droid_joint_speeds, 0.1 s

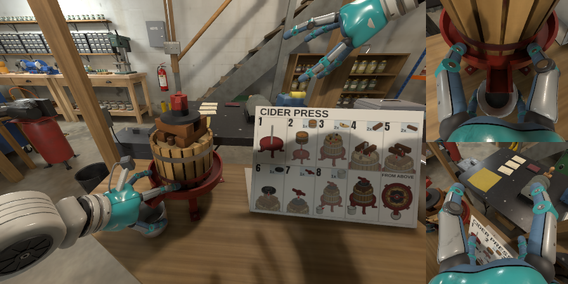R joints 15 86 -5 126 69 -48 163, 486 -367 1106, 77 28 -57, -13 -80 -58, 126, tips 0 -72 123, 73 0 123, 0 73 123, -73 0 123. L joints 16 24 -46 105 19 -45 146, 432 42 797, 55 -57 -61, -19 -80 56, 111, tips 0 69 123, 69 0 123, 0 -55 125, -57 0 125. Torso joints 481. Base. Head -17 30. Camera 163 -27 1099, 83 -25 -50, -29 -96 0

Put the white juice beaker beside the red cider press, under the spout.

[0.00, 0.00, 0.00, 0.00, 0.00, 0.00, 0.00, 0.00, 0.000, 0.000, 0.000, 0.000, 0.000, 0.000, 0.000, 0.000, 0.000, 0.000, 0.000, 0.000, 0.00, 0.00, 0.00, 0.00, 0.00, 0.00, 0.00, 0.08, 0.000, 0.000, 0.000, 0.000, 0.000, 0.000, 0.000, 0.000, 0.000, 0.000, 0.000, 0.000, 0.000, 0.000, 0.000, 0.00, 0.00, 0.00]
